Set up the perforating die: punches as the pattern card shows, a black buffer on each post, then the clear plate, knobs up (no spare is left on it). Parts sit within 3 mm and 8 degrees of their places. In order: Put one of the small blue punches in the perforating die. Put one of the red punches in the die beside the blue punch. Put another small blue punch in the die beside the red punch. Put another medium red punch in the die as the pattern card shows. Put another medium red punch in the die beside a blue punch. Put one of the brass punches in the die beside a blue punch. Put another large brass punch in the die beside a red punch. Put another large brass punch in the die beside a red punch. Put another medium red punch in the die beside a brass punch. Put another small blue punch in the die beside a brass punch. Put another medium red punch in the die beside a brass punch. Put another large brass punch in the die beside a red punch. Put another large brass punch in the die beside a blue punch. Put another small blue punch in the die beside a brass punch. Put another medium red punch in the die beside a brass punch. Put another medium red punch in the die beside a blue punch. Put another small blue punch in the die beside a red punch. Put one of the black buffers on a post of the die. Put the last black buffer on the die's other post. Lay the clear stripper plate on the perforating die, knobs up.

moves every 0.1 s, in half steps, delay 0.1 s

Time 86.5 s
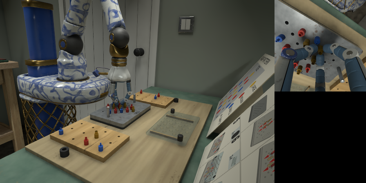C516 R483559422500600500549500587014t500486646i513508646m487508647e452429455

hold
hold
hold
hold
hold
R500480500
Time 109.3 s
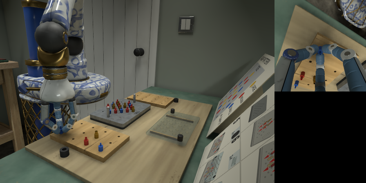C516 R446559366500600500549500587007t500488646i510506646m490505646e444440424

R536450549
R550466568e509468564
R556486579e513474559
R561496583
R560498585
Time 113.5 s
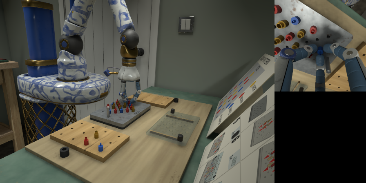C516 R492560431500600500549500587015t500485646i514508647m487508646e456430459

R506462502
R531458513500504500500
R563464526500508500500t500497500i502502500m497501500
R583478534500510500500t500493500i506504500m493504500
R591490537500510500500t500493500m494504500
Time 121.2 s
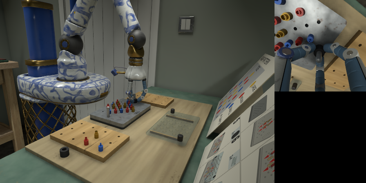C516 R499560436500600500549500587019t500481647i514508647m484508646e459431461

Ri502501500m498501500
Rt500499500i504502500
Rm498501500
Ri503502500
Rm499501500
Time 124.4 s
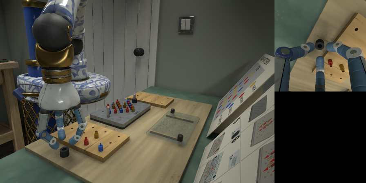C516 R456558347500600500549500587027t500478647i518511647m481511646e449451414

hold
R503508499
R503516499
R500522500
R500524500t500503500i497498500m502499500
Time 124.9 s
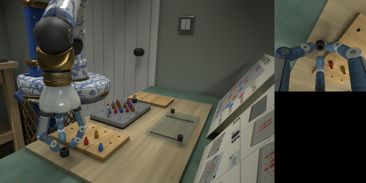C516 R457560347500600500549500587027t500478647i518511647m481511646e450452414

R500520500t500505500i495497500m504498500
R500516500t500505500
Rt500505500i495497500m504498500
R500502500t500500499i499499500m501499500
Rt500504498i495496497m505497498
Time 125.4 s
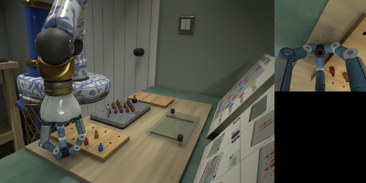C516 R456565347500600500549500587019t500483647i514509647m484509647e450454412

R500498500t500508496i490494494m510494495
R500482500t500511495i486492492m513492493
R501460503t500511495
R505440515i488492493m512493493
R512428529
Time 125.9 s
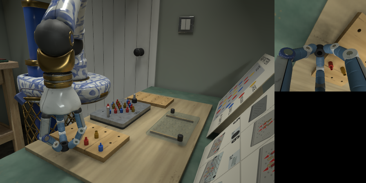C516 R457559347500600500549500587016t500484646i512508646m486508646e449452414

R523438555
R534458576e508452566
R539478589e510458565
R540492592e506464561
R538498591e503470557
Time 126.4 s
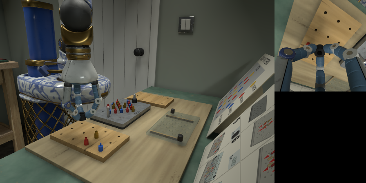C516 R464547366500600499549501587015t500484646i513508646m486508646e450439429

R540500592
R540500594
R536500586
R530502570
R522504552
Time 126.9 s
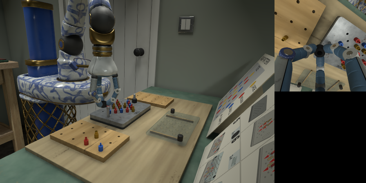C516 R475547390500600499549501587015t500484646i513508646m486508646e449431445

R513506527
R505506509
hold
hold
Ri489491493m511492494
hold
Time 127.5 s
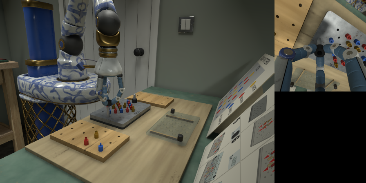C516 R477548395500600500549500587015t500484646i513508646m486508646e449430448

hold
R498504499
R499510497
R501512498
R501510498
R500510500
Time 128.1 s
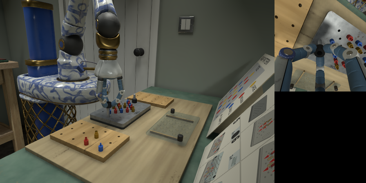C516 R477550395500600500549500587015t500483646i513507646m486508646e450431447

R500512500
R500512500
R500512500
R500510500
R500510500
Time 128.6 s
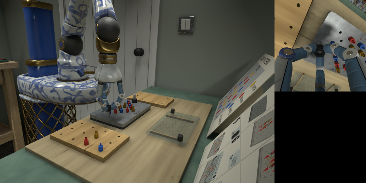C516 R477554395500600500549500587015t500483646i513507646m486508646e451432445

R500512500
R500512500
R500510500
R500510500
R500510500
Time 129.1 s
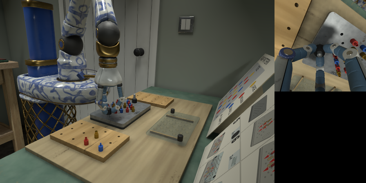C516 R477557395500600500549500587015t500483646i513507646m486508646e453433443

R500510500
R500512500m510491493
R500512500i490492494m510492494
R500508500t500505498i495496497m505496497
Rt500500499i500500501m500501500
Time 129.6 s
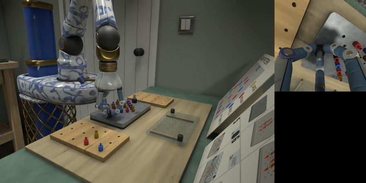C516 R477560395500600500549500587016t500483646i513507646m486507646e454435442

Rt500499500i501500500m499501500
Rt500498500i501501500m499501500
Rt500498500i502501499m498501500
Rt500497500i503501500m498501500
Rm498501500
Ri503502500
hold
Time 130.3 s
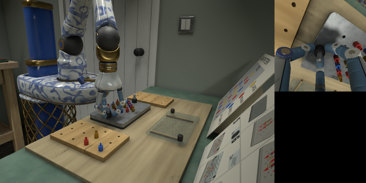C516 R477560395500600500549500587024t500479646i517509646m483510646e454435442

Ri502501500m499501500
hold
Rt500499500
hold
R500486500
R500466500
R517454496
R544452488t500499500i502501500m498501500e508496518
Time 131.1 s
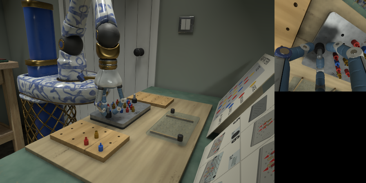C516 R477556395500600500549500587027t500478646i519510646m481511646e452433443

R571466479t500493500i506504500m494504500e530512506
R590484474t500488500i511507500m489506500e547526491
R600496472t500484500i514508500m486508500
R603500471t500483500i516509500m484509500
R602502472t500482500i517509500m483510500
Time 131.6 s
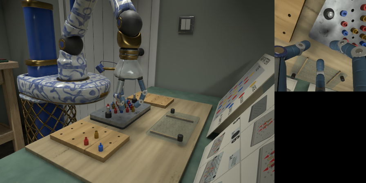C516 R496549389499600500549500587049t500466646i528516646m472516646e461437444

R605502471t500482500i517510500m483510500
R602506472t500482500i517510500m483510500
R597510475t500482500i516510500m484509500
R576516477t500485500i516509500m484509500
R550524484t500482500i516509500m484509500
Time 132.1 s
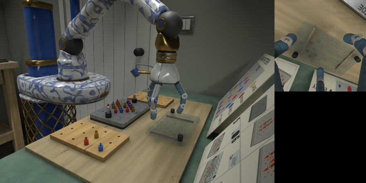C516 R524550382499600501549500587106t500438647i553531647m447531647e475452437

R525522491t500485500i513508500m487508500
R510510497
Rm497502500
hold
hold
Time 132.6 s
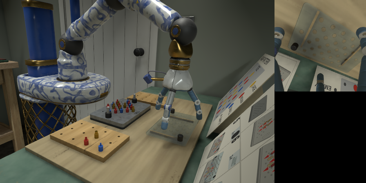C516 R531554380500600500549500587142t500418647i571541647m429541647e480459434

Rt500498499i502501499m498501499
Rt500490495i509505495m491505495
Rt500481488i517510489m483510489
Rt500477483i521512484m479512484
Rt500482485i517509486m483510486
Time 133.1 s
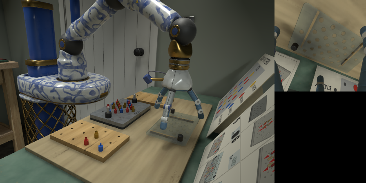C516 R531554380500600500549500587142t500408642i579546643m421546642e479459434

Rt500491491
hold
Ri502501498
Rt500501501i500500499m500499500
R500502500t500506506i494497504m506496505
R500504500t500512510i489494508m511493508
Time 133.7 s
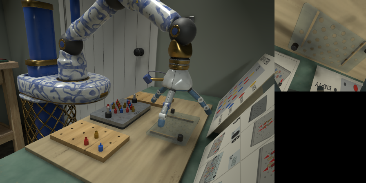C516 R531554380500600500549500587142t500392627i595555629m405555629e479459434

R499508502t500511509i489494508m511494508
R499512502t500512509i490494508m510495507
R500514500t500511508i491495507m509495507
R500518500t500505503i495497504m505497504
R500520500t500504502i495497503m505497503e509510504
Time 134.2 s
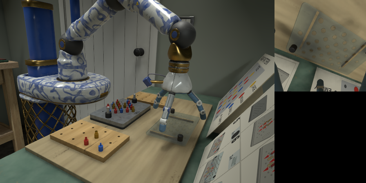C516 R531556380500600500549500587142t500408641i581547640m419547639e480460434

R500522500t500500499i498499501m502499501
R500522500t500503501i494496503m506497503
R500520500t500500501i499499501m501499501
R499518502t500499500i499499501
R499514502t500504502i494497503m506496503
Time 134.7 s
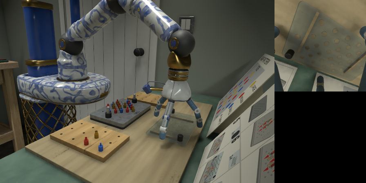C516 R531562380500600500549500587142t500412643i575543644m425544643e482463434

R500510500t500501500i499500500m500500501
R500508500t500506503i494497503m506497503
R500506500t500499500i503502499m498501499
hold
hold
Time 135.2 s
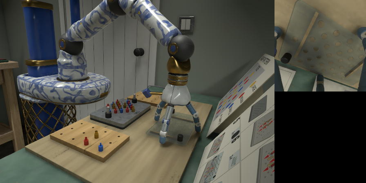C516 R531565381500600500549500587142t500415645i572541646m428542645e482464433

Rt500505503i498499502m502499502
Rt500508503i496497502m502499502
Ri495497502m503498502
Rt500504500i494497501m505497501
Rt500501500i495497500m505497501
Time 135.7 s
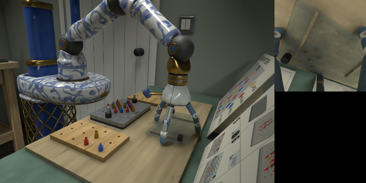C516 R531565381500600500549500587142t500421647i570540646m428541646e482464433

Rt500495499i499500500m505497500
Rt500502501i496498502m504498502
Rt500508503i490494504m510495504
Rt500514503i482490505m516492505
Rt500512503i482491505m517491505
hold
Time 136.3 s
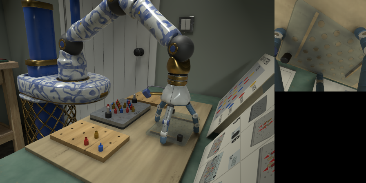C516 R531565381500600500549500587140t500422647i568538647m432538647e482464433

hold
R500496500m517492504
R500484500
R498466499
R492444503
R483432510
R460438525
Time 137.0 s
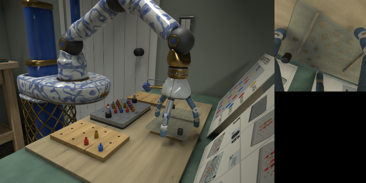C516 R530558381500600500549500587140t500422648i568538647m432538647e480460434

R436454536
R420474543
R415490545i482493504m517493504
R414496547e455450536
R413498549
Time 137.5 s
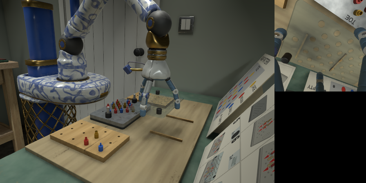C516 R514548390501600500549500587140t500422648i568539647m432538647e468443443

R415498550
R415498545
R420500543
R433504537
R453510526m518494504
